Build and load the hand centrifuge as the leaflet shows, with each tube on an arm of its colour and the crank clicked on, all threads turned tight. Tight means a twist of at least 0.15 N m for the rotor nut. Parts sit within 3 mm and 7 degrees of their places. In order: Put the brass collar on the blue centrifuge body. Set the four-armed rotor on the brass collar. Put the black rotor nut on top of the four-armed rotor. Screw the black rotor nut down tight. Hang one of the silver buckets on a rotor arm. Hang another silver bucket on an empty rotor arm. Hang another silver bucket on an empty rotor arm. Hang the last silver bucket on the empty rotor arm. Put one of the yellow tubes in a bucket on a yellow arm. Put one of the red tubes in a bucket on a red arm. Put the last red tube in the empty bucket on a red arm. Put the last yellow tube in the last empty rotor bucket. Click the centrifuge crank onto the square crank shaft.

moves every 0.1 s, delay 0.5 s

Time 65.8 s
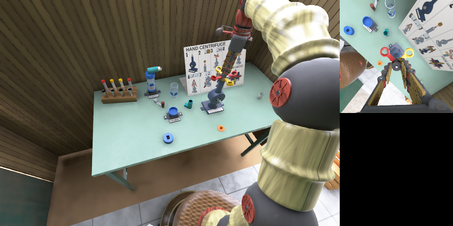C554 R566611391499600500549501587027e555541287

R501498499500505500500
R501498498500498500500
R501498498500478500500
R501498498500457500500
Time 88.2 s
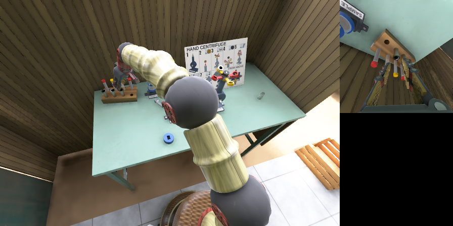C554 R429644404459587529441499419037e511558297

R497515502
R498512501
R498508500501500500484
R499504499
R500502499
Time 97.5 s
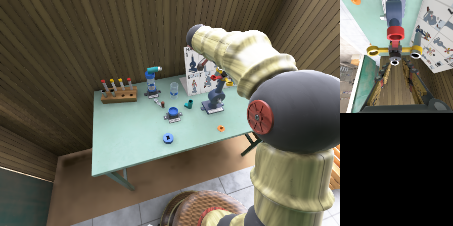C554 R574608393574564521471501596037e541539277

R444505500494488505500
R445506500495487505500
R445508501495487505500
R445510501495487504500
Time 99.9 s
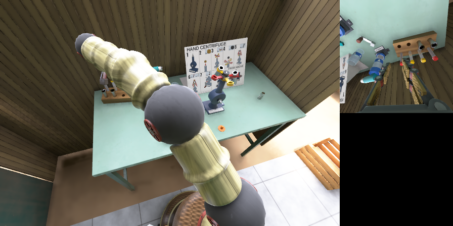C554 R438628398510588546401505512037e501555288

R497510502
R501504501
hold
R501500499
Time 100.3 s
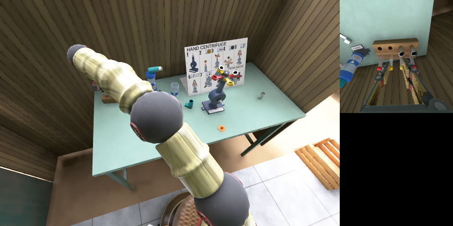C554 R418638400498587549400502492037e493564292

hold
hold
hold
R502508501500499500500
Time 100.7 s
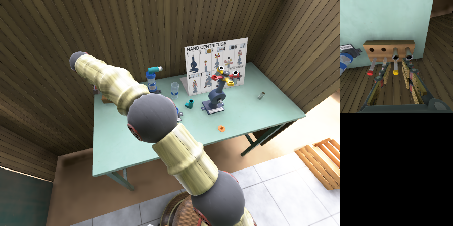C554 R414644402495587549401501488037e491566293

R502517504
R502521505
R500515503500500501484
R500508500
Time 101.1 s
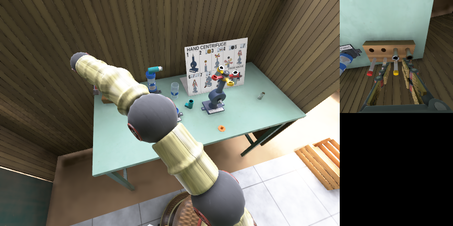C554 R414645402494587549401501488037e491567294

R501502499
hold
hold
R501498499
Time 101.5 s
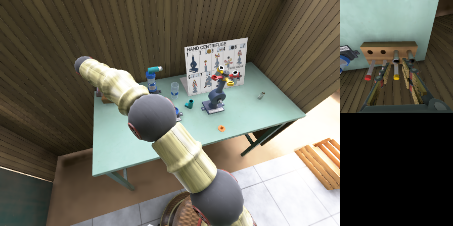C554 R414651403494587549401501487037e491569295

hold
hold
R501498499501500500493
R501498499501500500504
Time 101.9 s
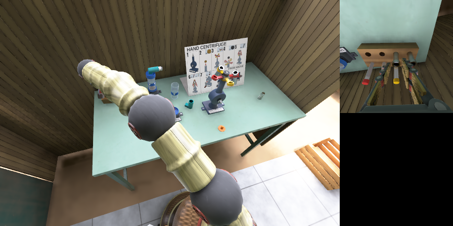C554 R414654404493587549401500487032e491570296

hold
hold
R501486498
R501474498
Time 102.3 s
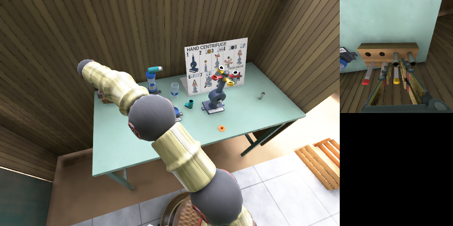C554 R414654404493587549401500487026e491570296

R501465498
R503465498
R507465499499501500500
R514465498499502501500
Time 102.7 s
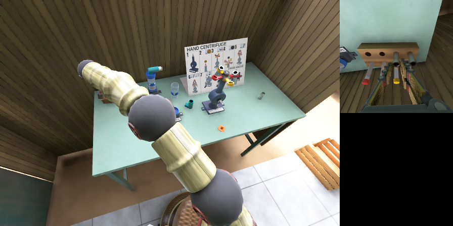C554 R414654404494587549401500487026e491570296

R528465497499504502500
R542467495498506503500
R550471494497506504500
R552474495497506503500
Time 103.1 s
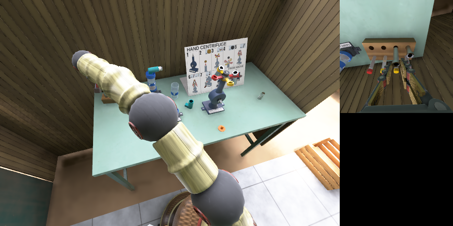C554 R414642404493587549401500487026e492567294

R552477495497507502500
R551479495498507502500
R552480494498507502500
R554479494497507503500
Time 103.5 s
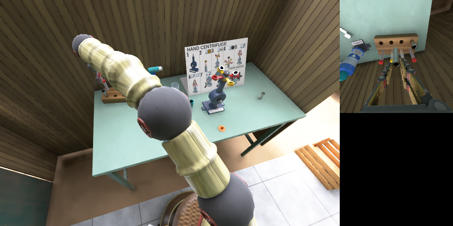C554 R425628403493587548400497492026e500558291

R554479494497507503500
R553480495497507502500
R553481495498507502500
R553481494498507502500
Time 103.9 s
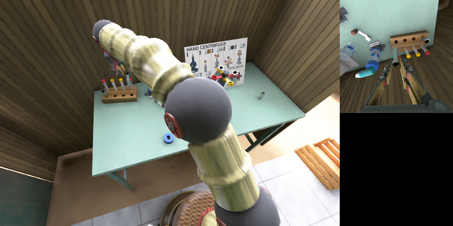C554 R447619401493589546400492502026e513548284

R554481494498507502500
R553481494497507502500
R553482495497507502500
R554482495498507502500
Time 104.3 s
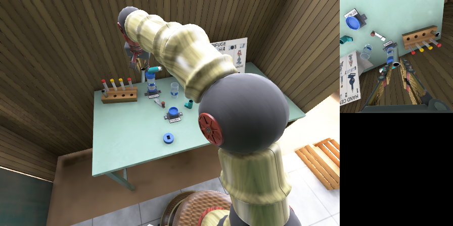C554 R469611399494590543402487512026e525541278

R554483494498507502500
R554483494498507502500
R554483494498507502500
R554483494498507502500
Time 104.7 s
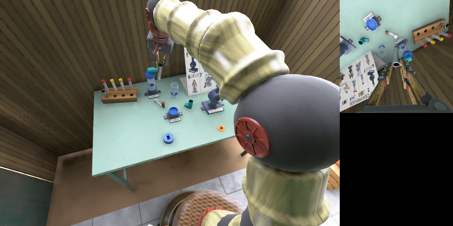C554 R492604397494591541404484522026e535536271

R555484494498507502500
R554485494498507501500
R555486494498507501500
R554487494498507502500
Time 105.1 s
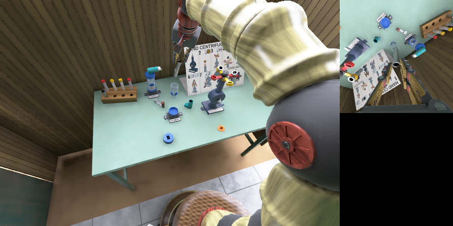C554 R514597395494592539407481532026e542533266

R553491493498507502500
R549497493498507501500
R534505494498505500500
R516509495499503500500
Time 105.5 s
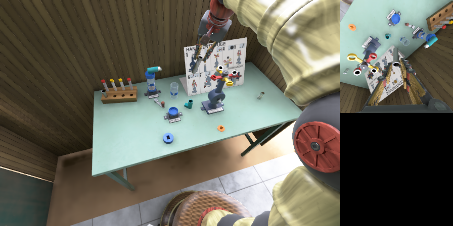C554 R537591393495593536412478542026e547532263

R504508497
R500503497
R500500498500500500500
hold
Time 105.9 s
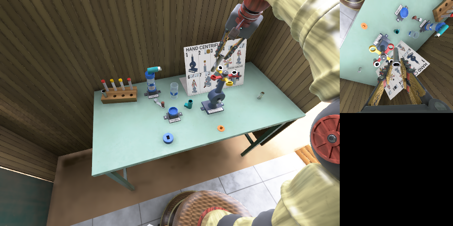C554 R559588391495594534417477551026e551532263

R501499499
hold
hold
hold
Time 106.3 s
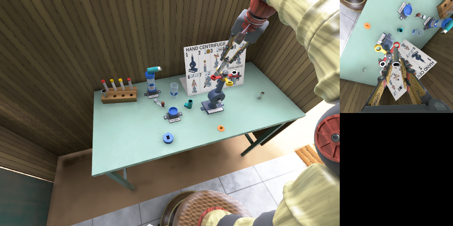C554 R563591390496594533419478554026e552532262

R498503498501500501500
R495508497503501502500
R494511496
R495512496
R493520497
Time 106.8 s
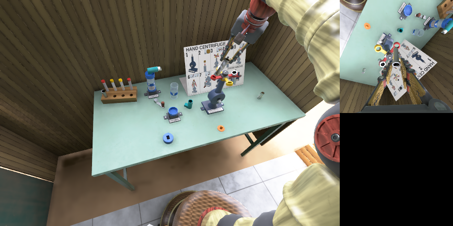C554 R563591390496594533419477554026e552532263

R491527497500499500500
R491529495500497500500
R492525494500495500500
R494517494
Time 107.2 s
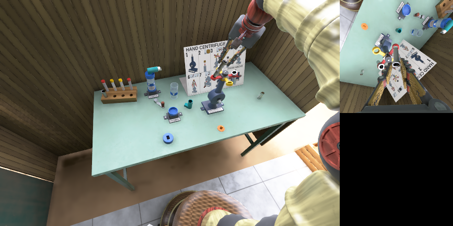C554 R561595389495593536420475554026e552532260

R497510496
R499504498500499501500
hold
R501499499500500500500
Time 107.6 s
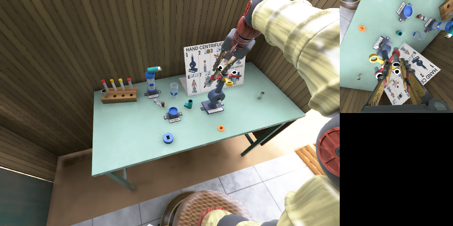C554 R557606388494593535419475552026e551532259

hold
hold
R501499499500500500511
hold
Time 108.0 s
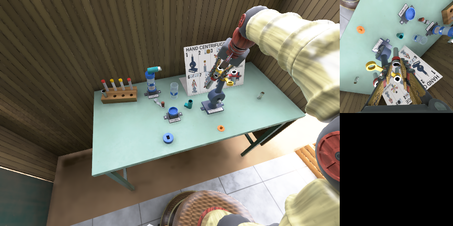C554 R555612387492593535417475549026e551532259

hold
hold
R501498499
R501497498
hold
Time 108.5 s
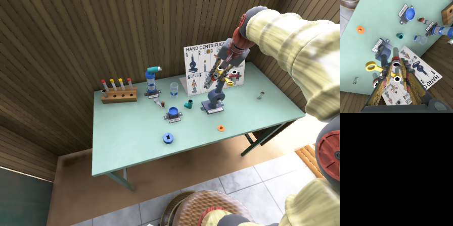C554 R555612387492593535417475549026e551533259

hold
hold
hold
R502488498
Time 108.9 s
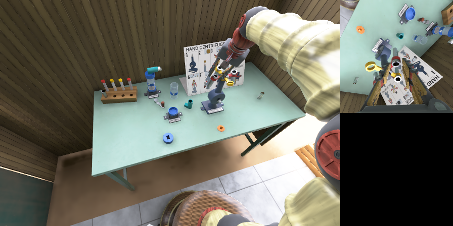C554 R555612387492593535417475549037e551533259

R500478496500499500500
R484476496501495499500
R465484498501491498500
R452494501501489498500
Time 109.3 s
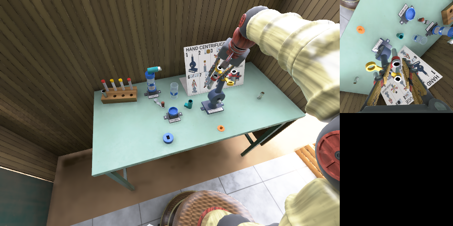C554 R555612387493593535417475549037e551533259

R448501503502488499500
R448505503502488499500
R448506502502488499500
R448507503502488499500
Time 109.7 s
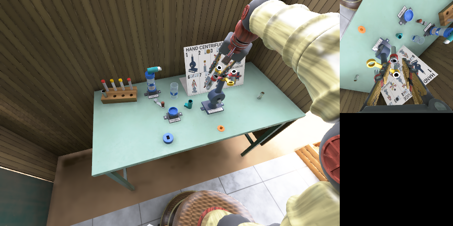C554 R553605386492593536415475547037e550532257

R448508503502488499500
R448509503502488499500
R448509503503488499500
R448509502503489499500
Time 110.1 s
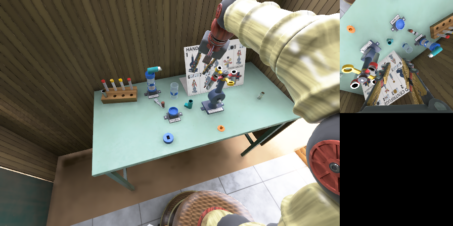C554 R532605388489593536408477531037e547532258

R448509502503489499500
R449510503503488499500
R449510504503488499500
R449510504503488499500
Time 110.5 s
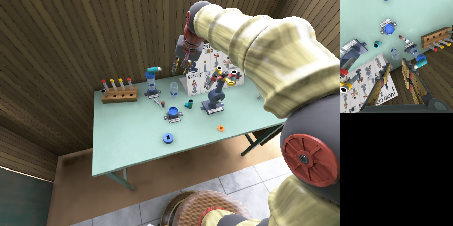C554 R509609390486592536403479514037e542533263

R449510503503488499500
R449511503503489499500
R449511503504489499500
R449511504504488499500
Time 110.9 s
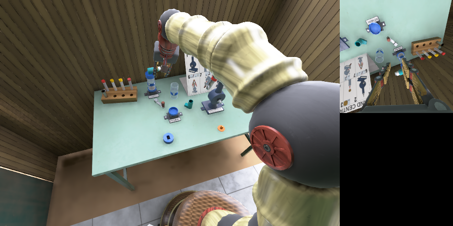C554 R486614391482591537402482497037e536536269

R450511504504488499500
R450512504504489499500
R449513503504489499500
R449514503504489498500
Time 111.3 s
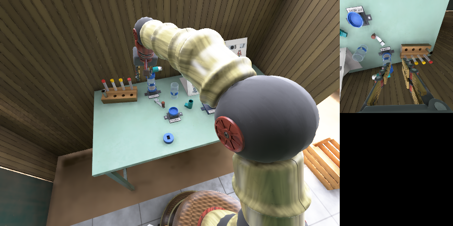C554 R464619393479591536403485480037e528540276

R450514504504489498500
R451515504504488499500
R452516505504488499500
R457519505505489499500
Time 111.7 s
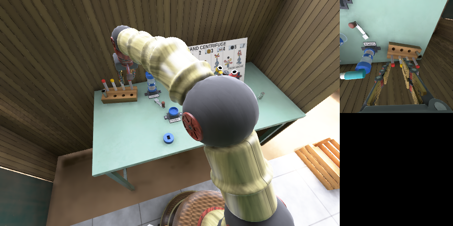C554 R442625396475589537408490463037e517546283

R462521505504491499500
R476518504503494500500
R488514503502496501500
R498508501
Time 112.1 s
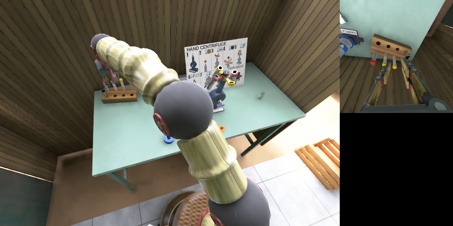C554 R420632398472589537415495448037e505555290

R501502500
R501499500
hold
R501499499
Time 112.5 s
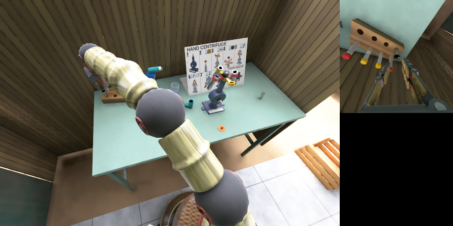C554 R404641400469588537423500437037e496565296

hold
hold
hold
hold
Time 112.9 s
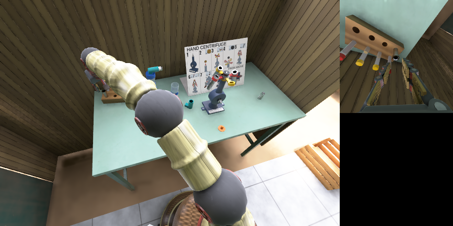C554 R403644401468587537424500435037e495567297

R500508501
R499517503
R498521504500501501500
R498516503500501501484
R499508500
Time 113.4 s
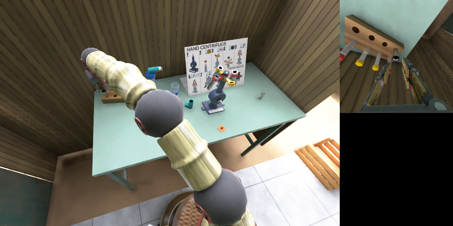C554 R403644401468587538424500435037e495567297

R500502499
hold
hold
hold
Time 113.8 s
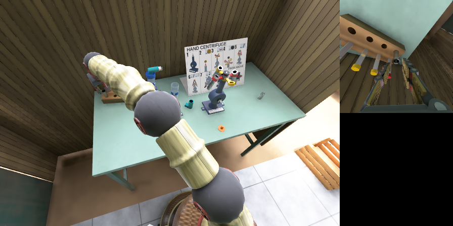C554 R402651402468587538423499436037e494570299

hold
hold
R501498499500500500493
R501498499500500500504
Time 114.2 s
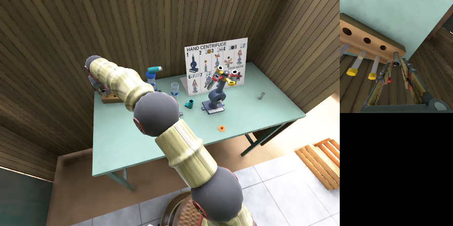C554 R402654403468587538423499436030e493571299

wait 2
R501487498
R501475498
R501466498
R502465498
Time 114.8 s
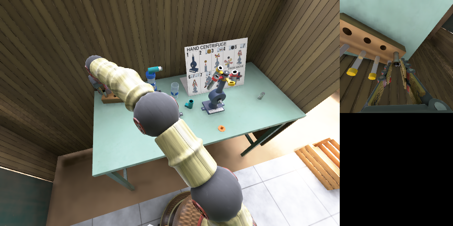C554 R402654403468587537423499436026e493571299

R506464498
R513465498499501500500
R526465498498503499500
R539467497497505498500
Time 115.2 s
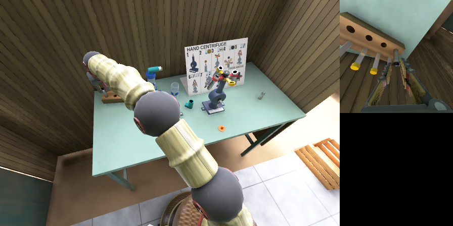C554 R402647403468587538423499436026e493570299

R547470496496506498500
R550474496496506498500
R551477496496506498500
R551478496496506498500
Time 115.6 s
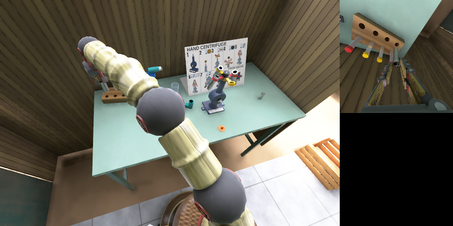C554 R406633403468587537422498437026e496565297

R552478496497506498500
R552478496497506497500
R552479495496506497500
R552480496496506497500
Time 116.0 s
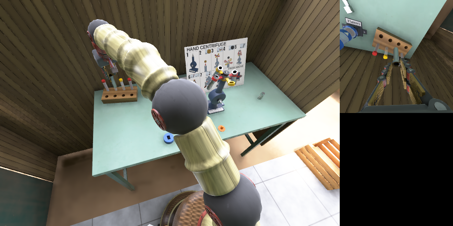C554 R425622402473590535417497444026e505556293

R553480496497506498500
R553480496497506498500
R553480495497506497500
R553481495497506497500
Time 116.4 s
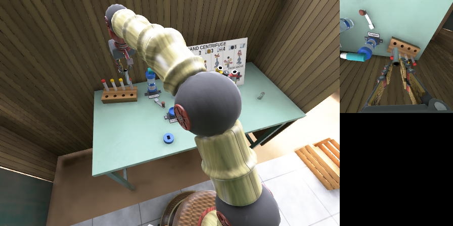C554 R446613400478592533413497451026e516548288

R553482496497506497500
R553481496497506497500
R553482495497506497500
R553482495498506498500
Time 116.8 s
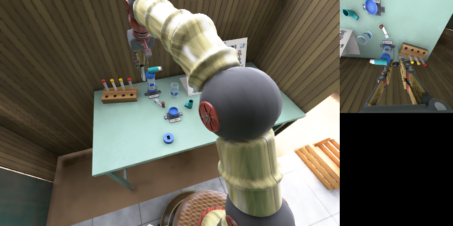C554 R468605399483594530409497459026e525542283

R554483495498506497500
R554484495497506497500
R553484495497506497500
R553485495498506497500
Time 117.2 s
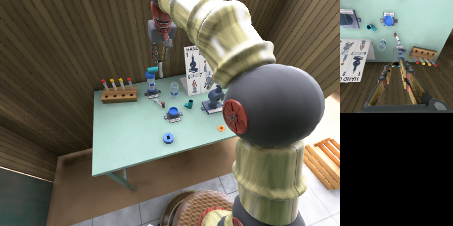C554 R490598397489595527406498467026e533539279

R554485495498506497500
R555486494498506497500
R555488493498506497500
R554490493498507497500
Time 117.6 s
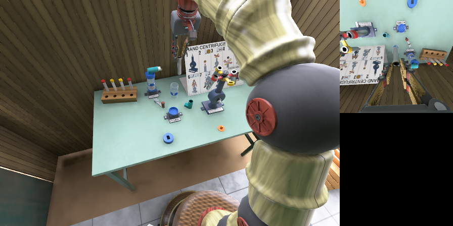C554 R513591395494597525403500475026e539536276

R554492492498507497500
R554496491498506497500
R550504488498506497500
R543512486499505497500
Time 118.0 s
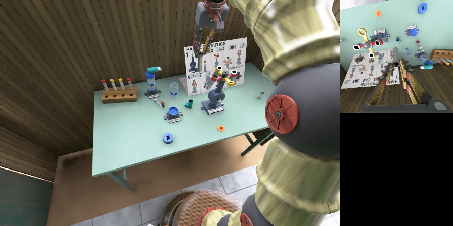C554 R535585393499597522401503484026e545535275

R527516488499504497500
R513514491
R504509495
R502505497
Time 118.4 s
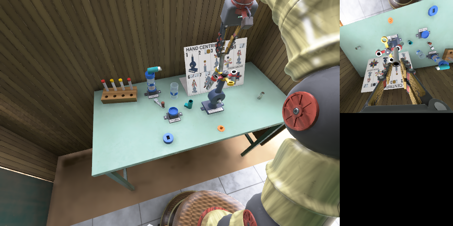C554 R558584390504598519400505493026e550534274

hold
hold
hold
R501504497501500499500
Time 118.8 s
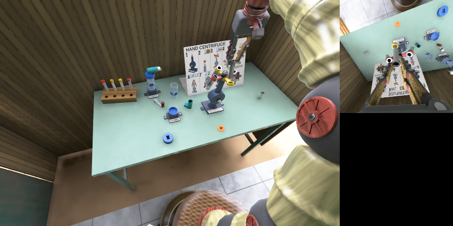C554 R568590386508598518400508497026e552534270

R502509496502500499500
R503512494
R504514493
R504521491
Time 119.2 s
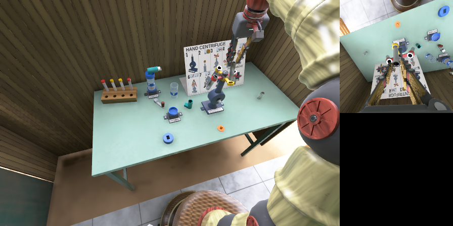C554 R568591386508598517400508497026e552534270

R503527489500502500500
R502527488500504499500
R502524489500505499500
R502517492
